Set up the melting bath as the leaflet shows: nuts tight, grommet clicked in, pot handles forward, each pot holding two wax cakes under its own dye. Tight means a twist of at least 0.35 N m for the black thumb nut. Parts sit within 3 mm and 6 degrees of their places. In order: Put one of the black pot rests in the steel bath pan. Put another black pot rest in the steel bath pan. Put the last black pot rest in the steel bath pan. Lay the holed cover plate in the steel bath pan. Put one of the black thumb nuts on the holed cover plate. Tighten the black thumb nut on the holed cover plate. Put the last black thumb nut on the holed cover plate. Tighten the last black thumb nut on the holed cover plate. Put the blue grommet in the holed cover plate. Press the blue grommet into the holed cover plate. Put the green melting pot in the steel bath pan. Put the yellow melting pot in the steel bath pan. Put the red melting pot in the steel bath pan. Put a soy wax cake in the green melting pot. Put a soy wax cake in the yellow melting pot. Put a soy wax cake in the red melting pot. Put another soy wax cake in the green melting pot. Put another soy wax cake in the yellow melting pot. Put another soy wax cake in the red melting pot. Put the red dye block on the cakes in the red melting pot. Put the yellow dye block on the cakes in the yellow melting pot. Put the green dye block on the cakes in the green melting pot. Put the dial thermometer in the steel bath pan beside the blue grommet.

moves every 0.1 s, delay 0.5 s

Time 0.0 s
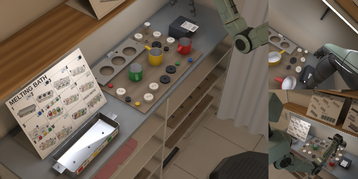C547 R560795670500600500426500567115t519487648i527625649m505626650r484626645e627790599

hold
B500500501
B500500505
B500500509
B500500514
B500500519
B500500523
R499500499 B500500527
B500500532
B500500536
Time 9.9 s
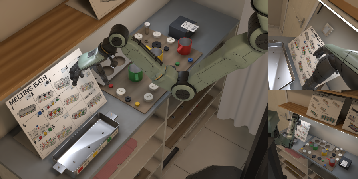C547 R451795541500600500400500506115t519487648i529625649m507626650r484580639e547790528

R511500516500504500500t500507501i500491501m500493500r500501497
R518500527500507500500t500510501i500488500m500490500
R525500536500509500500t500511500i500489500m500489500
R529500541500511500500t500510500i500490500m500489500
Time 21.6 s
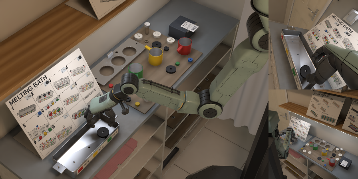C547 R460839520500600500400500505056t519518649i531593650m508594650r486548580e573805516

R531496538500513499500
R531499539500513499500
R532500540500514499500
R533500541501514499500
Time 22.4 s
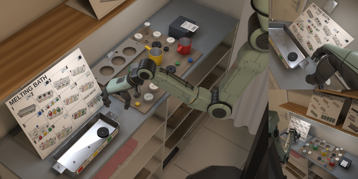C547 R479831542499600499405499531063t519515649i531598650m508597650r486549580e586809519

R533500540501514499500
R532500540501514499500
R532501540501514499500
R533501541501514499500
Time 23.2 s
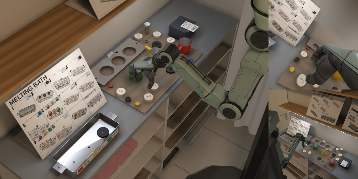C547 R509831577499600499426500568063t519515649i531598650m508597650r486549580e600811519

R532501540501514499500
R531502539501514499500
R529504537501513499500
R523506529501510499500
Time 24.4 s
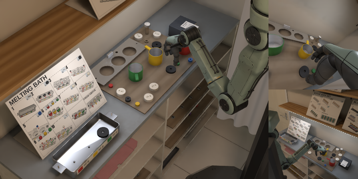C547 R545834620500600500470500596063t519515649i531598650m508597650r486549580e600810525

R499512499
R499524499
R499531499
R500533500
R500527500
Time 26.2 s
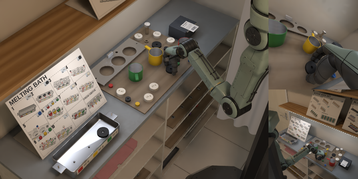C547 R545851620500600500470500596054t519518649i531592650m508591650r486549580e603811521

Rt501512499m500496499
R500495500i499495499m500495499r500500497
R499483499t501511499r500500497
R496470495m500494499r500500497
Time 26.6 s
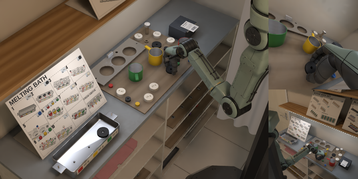C547 R545851620500600500470500596048t519519649i531586650m508587650r486549580e603811521

R491463488r500501497
R484465479r500501497
R478473472
R473481467r500501497
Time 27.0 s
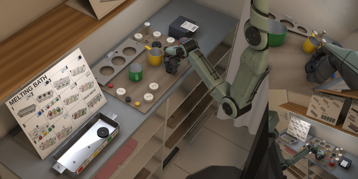C547 R545850620500600500470500596047t519522649i531587650m508588650r486549576e603811521

R470487463499500500500
R469492460
R468496459r500501498
R467499458
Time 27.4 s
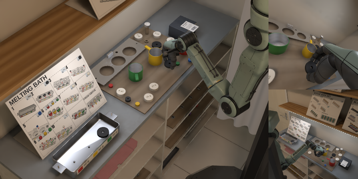C547 R541836615500600501471499596046t519522649i531587650m508587650r486549572e601810522

R467500459
R467500459
R468500459
R468500459
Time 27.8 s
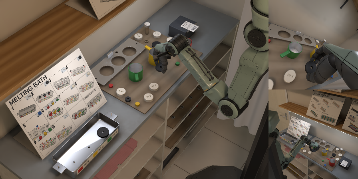C547 R528830600500600501471499596046t519522649i531587650m508587650r486550569e599810521

R467500459
R468500459
R468500459
R468500459
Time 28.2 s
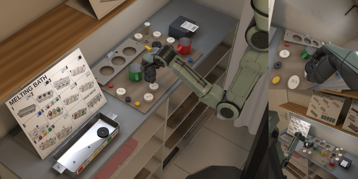C547 R513829582500600501471499596046t519522649i531587650m508587650r486551567e596810519

R468500459
R468500459
R468499459
R467499459
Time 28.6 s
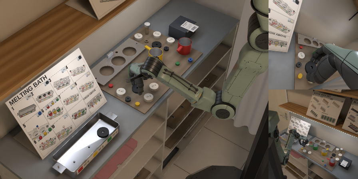C547 R499829564500600501471499596046t519522649i531587650m508587650r486551567e588809518

R468500460
R468500460t499511498
R468499459
R468500459
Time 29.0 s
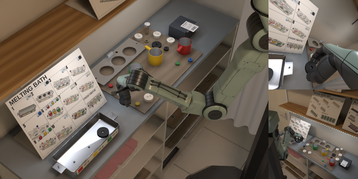C547 R484830546500600501471499596046t519522649i531587650m508587650r486551567e576806515

R469502460
R469504461
R470506462
R475509468
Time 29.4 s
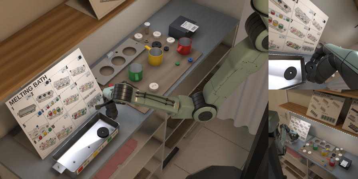C547 R470830528501600501471500596046t519522649i531587650m508587650r486551567e563801509

R483513479
R491511489
R497505497t502511499i500495500
R500501500
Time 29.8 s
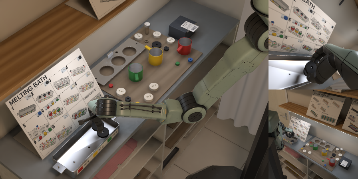C547 R455831511501600501471500596046t518522648i531586650m508587650r486551567e550792501

hold
hold
hold
hold
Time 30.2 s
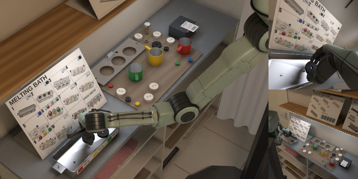C547 R447835501501600501471500596046t518522648i531586650m508587650r486551567e542785495

hold
R500512501
R499525501
R499530501
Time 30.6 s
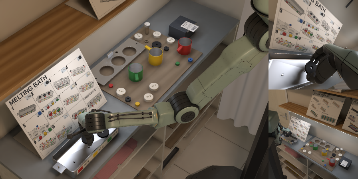C547 R447836500500600500471500596046t519522649i531586650m508587650r486551567e542786496

R499527501
R501521500
R501513500
R501506500
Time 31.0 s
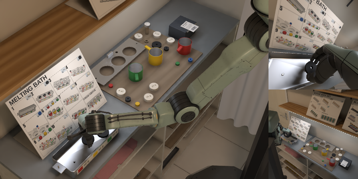C547 R447840501500600500471500596046t519522649i531586650m508587650r486551567e542786496

R500502500
hold
hold
R500500500t500505499i500497499m500497499
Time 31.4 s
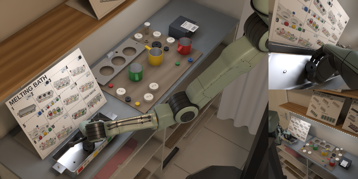C547 R447850501500600500471500596046t519522649i531586650m508587650r486551567e542785496

R500499500t499500500i500499500m500499500
Rt500499500i500501500m500501500
R500498500
R500493500t501500500i500502500m500502500
R500487500t500499500i500502500
R500480500t500495500i500505500m500505500r500500501
R500475500t500497500i500506500r500498506
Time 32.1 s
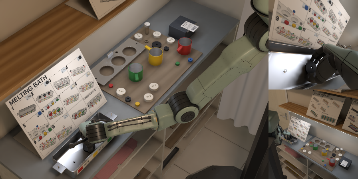C547 R447851501500600500471500596048t519520649i531586650m508587650r486551567e542786496

R500477500t500499500r500499506
R500484500t500502500i499502500r500499506
R500492500r500499506
Rr500499506
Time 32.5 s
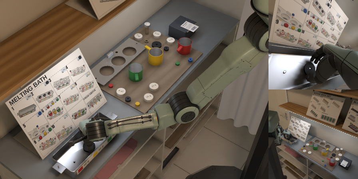C547 R447847501500600500471500596051t519519649i531589650m509590650r486551567e543786496

hold
hold
hold
hold
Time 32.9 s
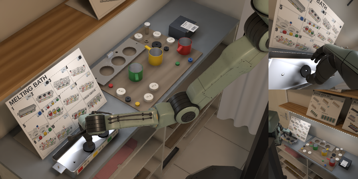C547 R447838501500600500471500596057t519518649i531594650m509594650r486550574e543786496

hold
R503489507500499500500t500497500i500503500m500503500
R507478515500497500500t500496500m500504500
R512477528500495500500
R518482539500493500500
R521489546500491500500
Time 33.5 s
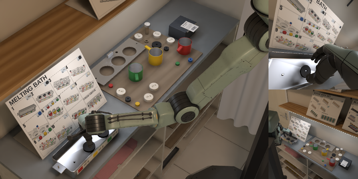C547 R447838501500600500471500596056t519518649i531594650m509594650r486549579e543786496

R522494548500491500500
R523498549500491499500
R523499550501491499500
R524500550501491500500
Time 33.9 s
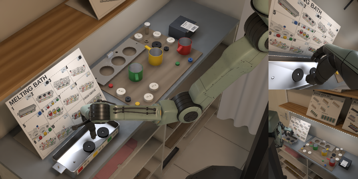C547 R451830510500600500465500594063t519515649i531597650m509597650r486549579e546790499

R524500550500490500500
R523500550500490500500
R523500550500491500500
R523501550501491500500
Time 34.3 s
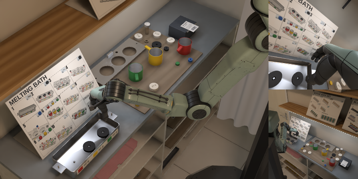C547 R461828530500600499452501588063t519515649i531597650m509598650r486549579e559798510

R523500550501491500500
R524500551500491500500
R524500551500491500500
R524501550501491500500
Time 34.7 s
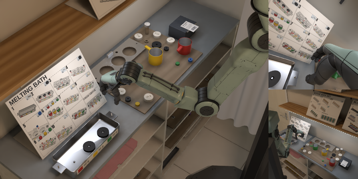C547 R472827552500600499439501580063t519515649i531597650m509598650r486549579e570804518

R523500550501491500500
R523500550500491500500
R523499550500491500500
R523500550501491500500
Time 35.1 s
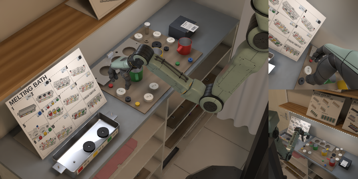C547 R483828575500600499428501570063t519515649i531597650m509598650r486549579e578806525

R523500550501491500500
R523500550500490500500
R523499550500490500500
R523499550501491500500
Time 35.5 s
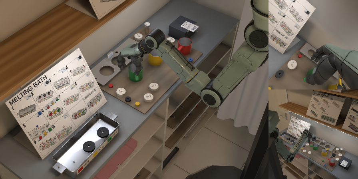C547 R493828596500600499419501559063t519515649i531597650m509598650r486549579e582806533

R523500550501491500500
R524500550500491500500
R524500550500491500500r500499501
R523500550501491500500
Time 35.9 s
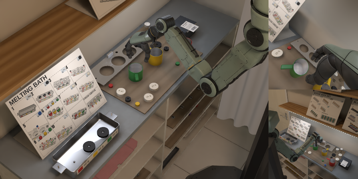C547 R504828618500600499411500546063t519515649i531597650m509598650r486549579e582803544

R522502548501491500500
R520504543500492500500
R518505539500493500500
R515508533501495500500
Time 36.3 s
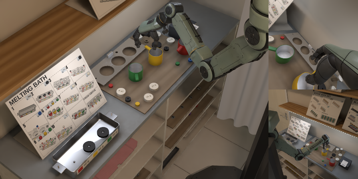C547 R515828640500600499405500532063t519515649i531597650m509598650r486549579e582796560

R512512524501496500500
R507512514501497500500
hold
hold
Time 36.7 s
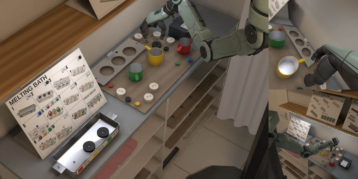C547 R525829660500600499402500519064t519514649i531597650m509598650r486548580e584785578

hold
hold
hold
hold
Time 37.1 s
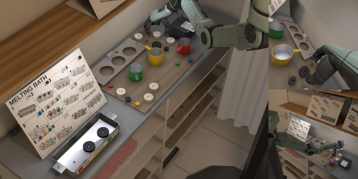C547 R529834670500600499401500513064t519514649i531597650m509598650r486548580e585775589

R500500500
hold
hold
hold
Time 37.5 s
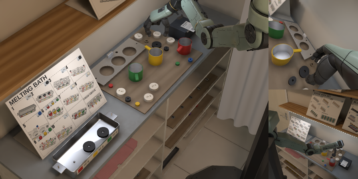C547 R529834669500600500401500513064t519514649i531597650m509598650r486548580e585775588

hold
Re500504500
hold
Re500509500
R500499500e500511500
R500499500e500513500
Re500512501
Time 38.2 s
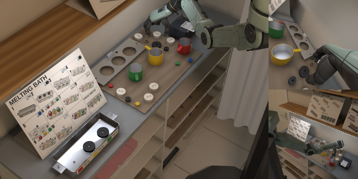C547 R529834670500600500401500513064t519514649i531597650m509598650r486548580e585775588

Re500514501
Re500515501
Re500516502
Re499517502
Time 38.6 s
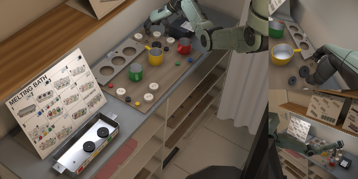C547 R529834670500600500401500513064t519514649i531597650m509598650r486548580e585779588

Re499517503
Re499517503
Re499517504
Re499517504
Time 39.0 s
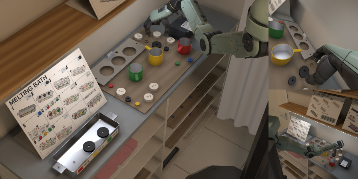C547 R529834670500600500401500513064t519514649i531597650m509598650r486548580e585785589

Re499516504
Re499515504
Re499514504
Re499514504
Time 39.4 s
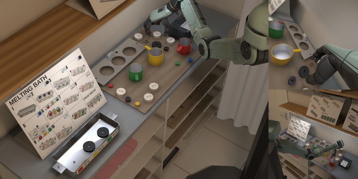C547 R529834670500600500401500513064t519514649i531597650m509598650r486548580e584793590

Re499514505
Re499513505
Re499511504
Re499509503
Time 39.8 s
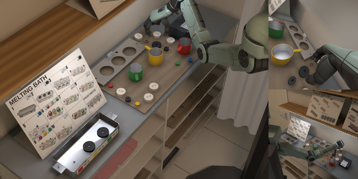C547 R529834670500600500401500513064t519514649i531597650m509598650r486548580e584800591

R500500500e499508503
Re499508503
R500501500
Re500505501
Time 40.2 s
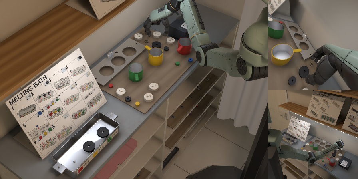C547 R529834670500600500401500513064t519514649i531597650m509598650r486548580e583806593

hold
R500501499
hold
hold
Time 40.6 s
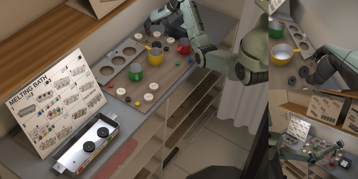C547 R529834670500600500401500513064t519514649i531597650m509598650r486548580e583810595

R500500500
hold
hold
hold
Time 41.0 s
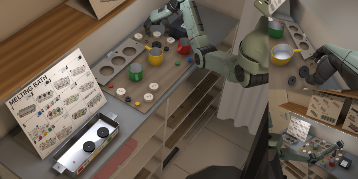C547 R529834670500600500401500513064t519514649i531597650m509598650r486548580e583811596

R501500499
hold
hold
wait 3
R499512499
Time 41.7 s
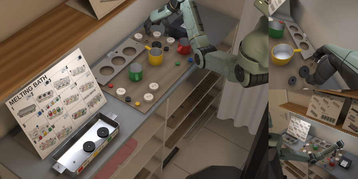C547 R529834669500600500401500513064t519514649i531597650m509598650r486548580e583811595

R499524499
R500532499
R500533500
R500527500
R500518500
R500508500
hold
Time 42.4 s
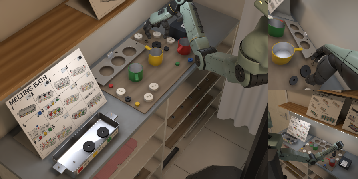C547 R529839669500600500401500513064t519514649i531597650m509598650r486548580e583813594

Ri500501500
hold
Rt500502500i500498500m500498500
Rt500505500i500495500m500495500
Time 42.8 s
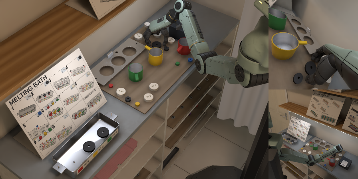C547 R529851669500600500401500513064t519514649i531597650m509598650r486548580e584817592

Rt500509500i500491500m500491500
Rt500511500i500488500m500489500
Rt500511500i500487500m500489500
Rt500502500i500494500m500499500
Ri500498499m500499499r500500499
Rt501507498i499497498m499498498r500501497
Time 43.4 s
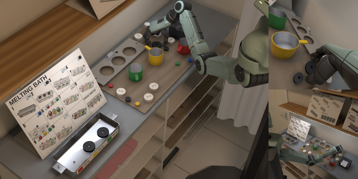C547 R529851669500600500401500513061t519516649i531596650m508596650r486548580e584817591

Rt501511498i499496498m499495498r500500496
Rt501511498i499495499
R500500499t501511498m500495499r500500497
R500488499r500500497
